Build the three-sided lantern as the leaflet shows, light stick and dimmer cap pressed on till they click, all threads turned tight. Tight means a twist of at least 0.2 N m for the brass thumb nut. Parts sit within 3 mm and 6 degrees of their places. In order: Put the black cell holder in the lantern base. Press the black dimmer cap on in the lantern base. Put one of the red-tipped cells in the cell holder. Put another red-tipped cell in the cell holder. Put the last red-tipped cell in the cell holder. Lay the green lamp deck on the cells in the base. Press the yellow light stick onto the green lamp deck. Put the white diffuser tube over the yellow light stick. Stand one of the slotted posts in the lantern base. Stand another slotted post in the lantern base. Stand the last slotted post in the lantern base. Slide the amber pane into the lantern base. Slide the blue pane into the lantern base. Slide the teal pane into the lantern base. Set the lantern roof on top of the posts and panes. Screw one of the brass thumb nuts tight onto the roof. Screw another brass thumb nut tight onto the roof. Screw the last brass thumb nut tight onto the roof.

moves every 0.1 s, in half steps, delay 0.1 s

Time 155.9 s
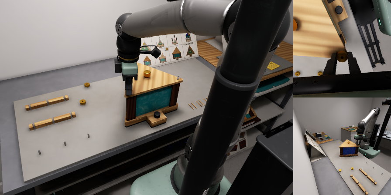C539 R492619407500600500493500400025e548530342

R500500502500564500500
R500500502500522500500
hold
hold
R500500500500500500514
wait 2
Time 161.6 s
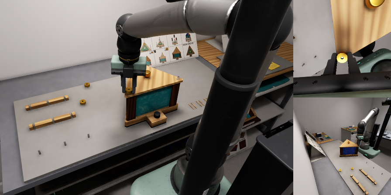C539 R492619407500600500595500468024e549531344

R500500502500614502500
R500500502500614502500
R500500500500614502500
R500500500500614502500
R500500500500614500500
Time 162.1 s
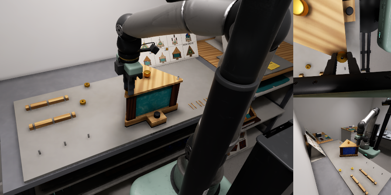C539 R492619407500600500526500403024e548531342

R500500500500606500500
R500500500500566500500
R500500500500522500500
hold
hold
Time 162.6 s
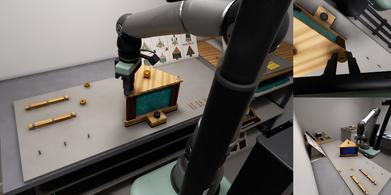C539 R492619407500600500465500406024e547531342

R500500500500500500516
hold
hold
hold
R500500500500472500500
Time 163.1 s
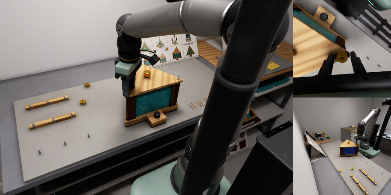C539 R492619407500600500465500406040e547531342

R500500500500426500500
R500500502500394500500
R500500500500384500500
R500500500500384500500
R500500500500382500500
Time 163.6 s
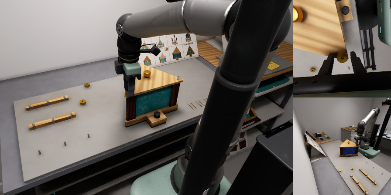C539 R492619407500600500563500423040e549531343

R500500500500382500500
R500500500500384500500
R500500500500384500500
R500500500500384500500
R500500500500384500500
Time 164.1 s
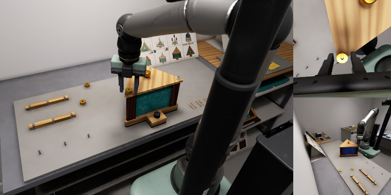C539 R492619407500600500599500512040e550530344

R500500500500384500500
R500500500500384500500
R500500500502382500500
R500500500502382500500
R500500500500384500500
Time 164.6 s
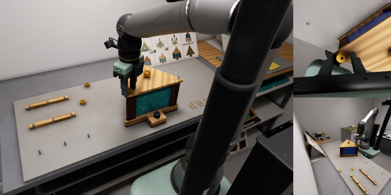C539 R492619407499600500521500598040e552530345

R500500500500384498500
R500500500502384500500
R500500500500384500500
R502500500500382500500
R500500500500382500500
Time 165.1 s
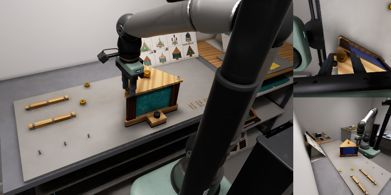C539 R492619407500600500421500561040e553530347

R500500500500384500500
R500500500502392500500
R500500500502406500500
R500500500500434500479
R500500502500470500500
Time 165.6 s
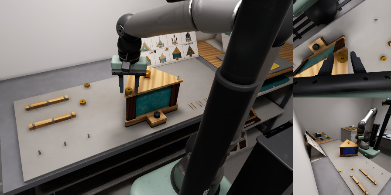C539 R492619407500600500401500484025e553530347

R500500500
hold
R500500500500526500500
R500500500500572500500
R500500500500604500490
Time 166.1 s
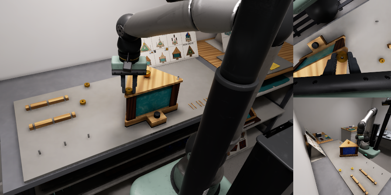C539 R492619407500600500400500509025e553530347

R500500500500614500500
R500500500500614500500
R500500500500614502500
R500500500500614502500e492500492
R498500500500614502500
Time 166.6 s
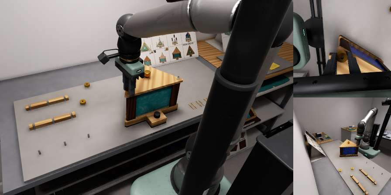C539 R492619407500600500472500596025e552530346

R498500500500614502500
R498500500500614502500
R498500500500614500500
R498500500500612500500
R499500502500614502500
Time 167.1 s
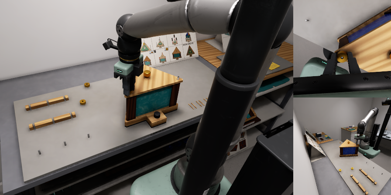C539 R492619407500600500572500569025e551530345

R499500502500614502500
R499500502500614502500
R499500502500614502500
R500500502500614502500
R500500502500614502500
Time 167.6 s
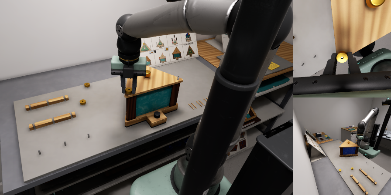C539 R492619407500600500595500468025e550530344

R500500502500614502500
R500500502500614500500
R500500502500614500500
R502500501500614500500
R502500501500614500500
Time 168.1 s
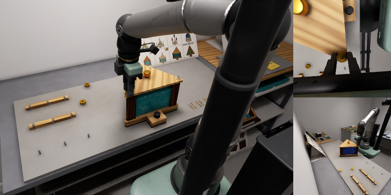C539 R492619407500600500515500401025e548530343

R502500501500614500500e489502488
R502500501500588500500
R502500500500542500500
hold
hold
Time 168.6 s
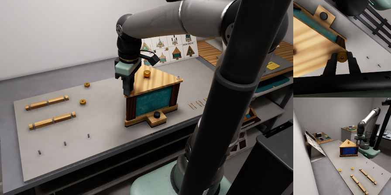C539 R492619407499600500464500407025e547531341

R502500500500498500515
hold
hold
hold
R500500500500492500500
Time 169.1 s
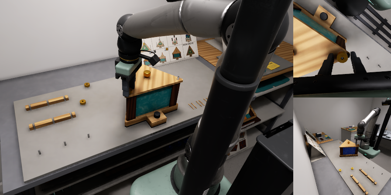C539 R492619407499600500466500406040e547531341

R500500500500450500500
R500500500500406500500
R500500500502386500500
R500500500502384500500
R500500500500384498500
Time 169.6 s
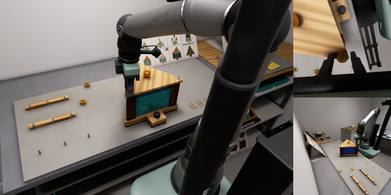C539 R492619407500600501544501410040e548531342

R500500502500382498500
R500500500500384500500
R500498500500384500500
R500500500500384500500
R500500500500384500500
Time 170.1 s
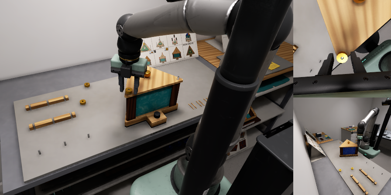C539 R492619407500600500600500501040e550530344

R500500500500382500500
R500500500500382500500
R500500500500384500500
R500500500502384500500
R500500500502384500500
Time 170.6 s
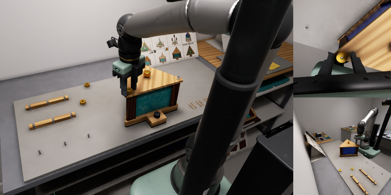C539 R492619407499600500532500595040e551530345

R500500500500384498500
R500500500500384498500
R500500500500384500500
R500500500500382500500
R500500500500382500500
